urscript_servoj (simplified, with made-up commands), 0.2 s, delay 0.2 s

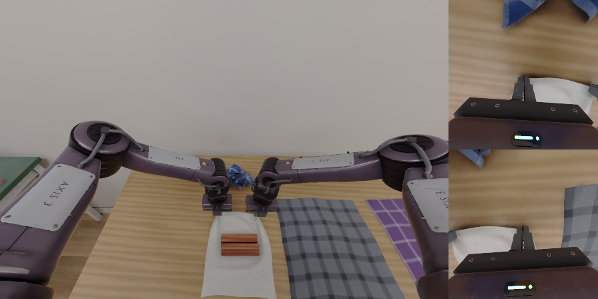R joints 86 30 -122 96 -55 -9 -25, 444 -138 845, 4 0 -100, 0 -100 -1, 2. L joints 88 7 -126 86 -53 -2 -11, 449 24 845, 4 0 -100, 0 -100 0, 2. Torso joints 821. Base. Head 0 45. Camera 140 -1 1534, 70 0 -71, 0 -100 0
right: servoj([1.4945, 0.5151, -2.1331, 1.6703, -0.9547, -0.1635, -0.4328])
right: rq_move(251)
left: servoj([1.5317, 0.1304, -2.1932, 1.4936, -0.9322, -0.0406, -0.1925])
left: rq_move(251)
set_torso([0.821])
set_base([0.000, 0.000, 0.0000])
set_head([-0.0017, 0.7859])

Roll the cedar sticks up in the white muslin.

right: servoj([1.5488, 0.5894, -2.1501, 1.8867, -0.9402, -0.3813, -0.3392])
right: rq_move(247)
left: servoj([1.5783, 0.1816, -2.1641, 1.7059, -0.9674, -0.2655, -0.0720])
left: rq_move(247)
set_base([0.000, 0.000, -0.0004])
set_head([-0.0006, 0.7856])
